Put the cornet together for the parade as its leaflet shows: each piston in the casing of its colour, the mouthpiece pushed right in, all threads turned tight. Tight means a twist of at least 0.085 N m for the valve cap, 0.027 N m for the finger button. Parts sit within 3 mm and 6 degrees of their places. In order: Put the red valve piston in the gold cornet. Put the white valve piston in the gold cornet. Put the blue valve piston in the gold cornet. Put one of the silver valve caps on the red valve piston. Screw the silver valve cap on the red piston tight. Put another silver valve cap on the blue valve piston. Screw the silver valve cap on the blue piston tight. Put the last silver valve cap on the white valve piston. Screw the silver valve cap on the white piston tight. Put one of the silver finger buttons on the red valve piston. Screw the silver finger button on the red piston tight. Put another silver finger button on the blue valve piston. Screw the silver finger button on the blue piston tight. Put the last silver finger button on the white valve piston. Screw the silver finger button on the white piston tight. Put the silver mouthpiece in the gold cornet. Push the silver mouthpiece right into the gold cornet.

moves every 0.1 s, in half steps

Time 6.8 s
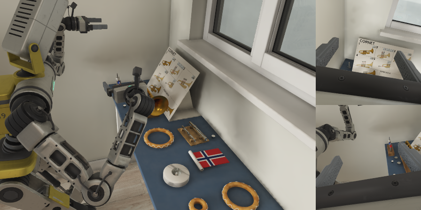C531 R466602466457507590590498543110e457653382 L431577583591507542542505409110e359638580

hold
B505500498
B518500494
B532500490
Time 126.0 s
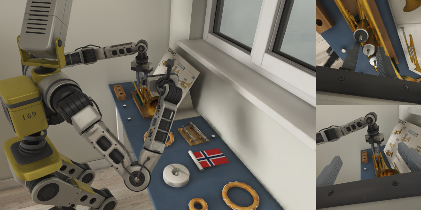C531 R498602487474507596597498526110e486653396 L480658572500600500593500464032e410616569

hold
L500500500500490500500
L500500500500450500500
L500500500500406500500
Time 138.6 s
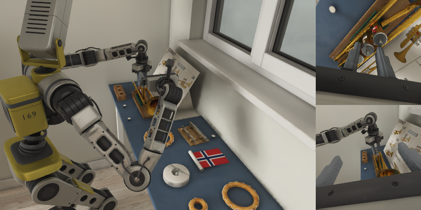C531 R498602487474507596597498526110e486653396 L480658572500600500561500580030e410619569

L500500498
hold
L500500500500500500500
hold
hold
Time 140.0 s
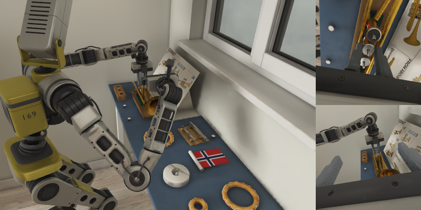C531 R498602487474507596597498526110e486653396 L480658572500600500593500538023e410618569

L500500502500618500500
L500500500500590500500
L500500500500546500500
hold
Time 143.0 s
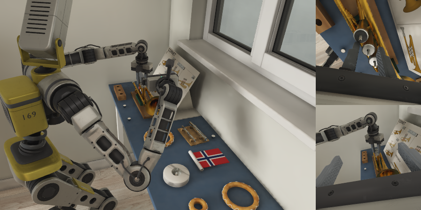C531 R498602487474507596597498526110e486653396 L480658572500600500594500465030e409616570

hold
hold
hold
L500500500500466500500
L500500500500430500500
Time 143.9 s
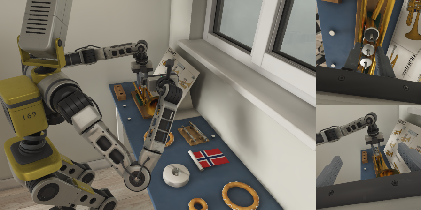C531 R498602487474507596597498526110e486653396 L480658572500600500596500526030e409617569

L500500500
hold
L500500500500500500470
hold
L500500500
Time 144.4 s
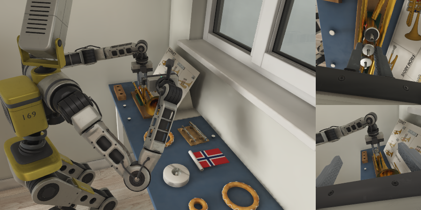C531 R498602487474507596597498526110e486653396 L480658572500600500596500526024e409617569

hold
L500500500500506500500
L500500500500536500500
L500500500500566500500
L500500500500580500500
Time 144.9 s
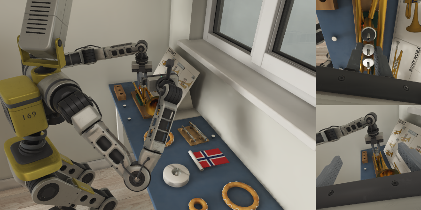C531 R498602487474507596597498526110e486653396 L480658572500600500600500502024e409616570

L500500500500580500500
L500500500500552500500
hold
hold
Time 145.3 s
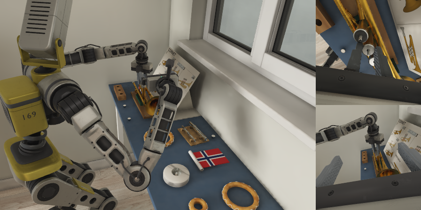C531 R498602487474507596597498526110e486653396 L480658572500600500593500465024e409616570

hold
L500500500500500500510
L500500500500500500506
hold
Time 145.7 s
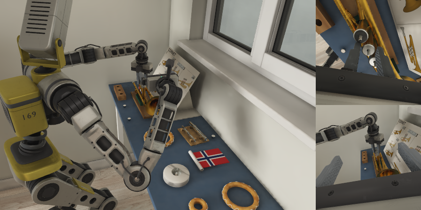C531 R498602487474507596597498526110e486653396 L480658572500600500593500464029e409616570

hold
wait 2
L500478500
L496464499502500500500
L479482487513506494500e473508519
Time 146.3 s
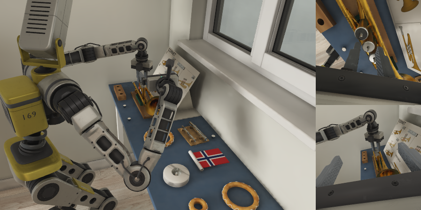C531 R498602487474507596597498526110e486653396 L480654572500600501593500464029e409614570

L457510477525510490500
L444532469530514487500
L437544462534516484500
L434552459537518481500
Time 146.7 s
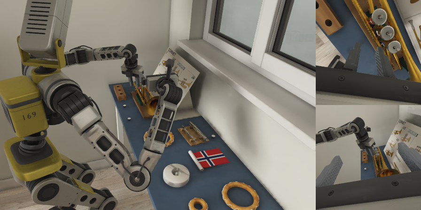C531 R498602487474507596597498526110e486653396 L469659566512597522589500455029e396620577

L434552459537518479500
L440558462537518479500
L452566468537518477500
L470562479529516481500
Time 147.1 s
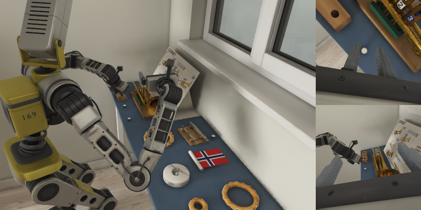C531 R498602487474507596597498526110e486653396 L456672558532583546582500443029e384628580

L488548490520512486500
L498530498513506492500
L500514500
hold
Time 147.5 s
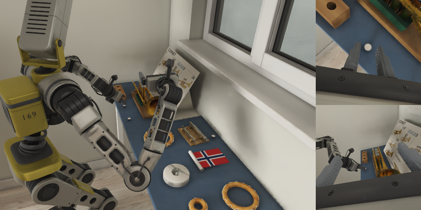C531 R498602487474507596597498526110e486653396 L454680557540575552579500439029e382633579

hold
L500500502500500500497
L505506507
L510514510
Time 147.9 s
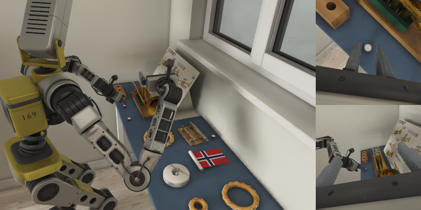C531 R498602487474507596597498526110e486653396 L455680557540575552579500439026e382633579

L510518510
L507518507
L503518504
L502518502
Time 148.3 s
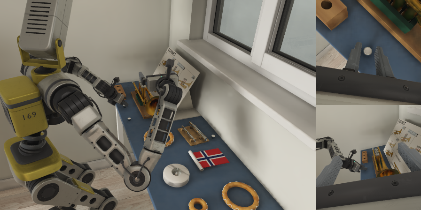C531 R498602487474507596597498526110e486653396 L456684559540575552579500439026e382634579

hold
L500504500
hold
hold
L500500500500500500473
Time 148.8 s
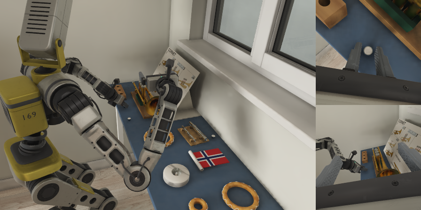C531 R498602487474507596597498526110e486653396 L456686559540575552579500439026e381635578

hold
hold
hold
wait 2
L498478500500496500500
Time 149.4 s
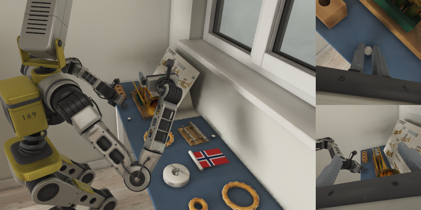C531 R498602487474507596597498526110e486653396 L456685559540575552579500439015e381635578

L498452502500490500500
L500426502500484500500e528458507
L503410506500480500500e540428509
L518406519500476500500e548404506
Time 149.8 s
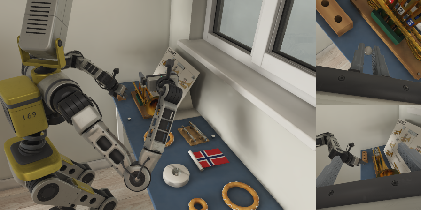C531 R498602487474507596597498526110e486653396 L457668560533575557586500450015e387626580

L533412535500474500500e548398498
L549426548500474502500e541416493
L561440556500476500500e540448485
L563450558500478500500
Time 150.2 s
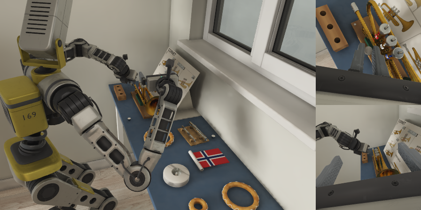C531 R498602487474507596597498526110e487653396 L468653571521575562595500467015e396609578

L558456553500482500500
L543466539500486498500
L530478529502490498500
L520496519502494500500
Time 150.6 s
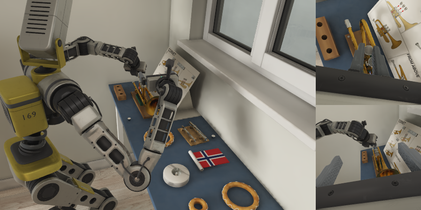C531 R498602487474507596597498526110e486653396 L477647579515575564597500477015e403605575

L514510512
L507512507500498500500
hold
L500500500
hold
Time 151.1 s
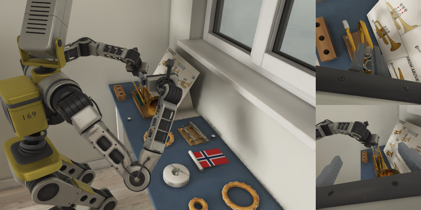C531 R498602487474507596597498526110e486653396 L478648580514575564598500479015e404606574

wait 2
L500502500
L500504500
L500506500
L500506500
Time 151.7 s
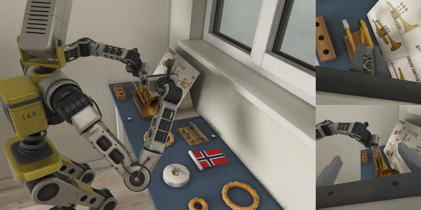C531 R498602487474507596597498526110e486653396 L478649580514575564598500479015e404606574

L500506500
L500506500
L500504500
L500502500
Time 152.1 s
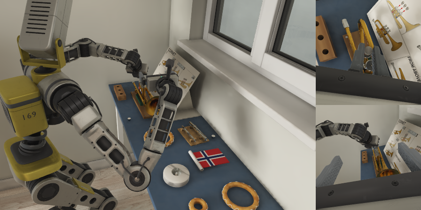C531 R498602487474507596597498526110e486653396 L478650580514575564598500479015e404607574

hold
hold
L500502500500500500510
L500502500500500500506
hold
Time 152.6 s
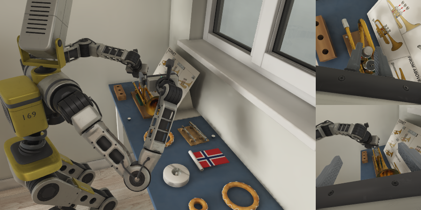C531 R498602487474507596597498526110e486653396 L478650580514575564598500479021e404607574

hold
L500500500488488500500
L498500500470466501500
L498502500454448502500
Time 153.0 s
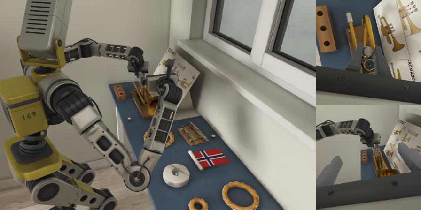C531 R498602487474507596597498526110e486653396 L478650580503584554600499496021e406607572

L500502498445440498500
L499502496441436490500
L499502496444434483500
L499502496454430480500
